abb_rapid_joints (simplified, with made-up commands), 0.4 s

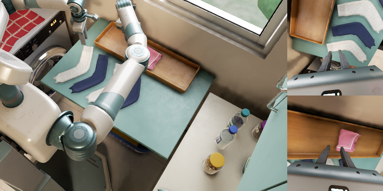R joints 83 -1 -90 47 -103 97 -132, 739 -34 940, -3 -25 -97, 1 -97 25, 45. L joints 82 39 -82 106 85 -94 3, 591 186 991, 0 0 -100, -90 -44 0, 29. Torso joints 760. Base. Camera -98 -544 2205, 42 21 -88, 53 -85 5
T_ROB_R: MoveAbsJ [83.3,-1.0,-90.5,47.2,-103.2,97.0,-132.0], v10, fine, tool0;
T_ROB_R: g_MoveTo 44.7;
T_ROB_L: MoveAbsJ [81.9,38.5,-82.1,105.8,84.5,-94.2,2.5], v10, fine, tool0;
T_ROB_L: g_MoveTo 29.0;
Set_torso [760.4];
Set_base [0.0,0.0,0.0];

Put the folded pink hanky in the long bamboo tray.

T_ROB_R: MoveAbsJ [83.2,-0.7,-90.5,47.6,-103.2,97.1,-131.8], v10, fine, tool0;
Set_base [-0.2,0.0,0.0];
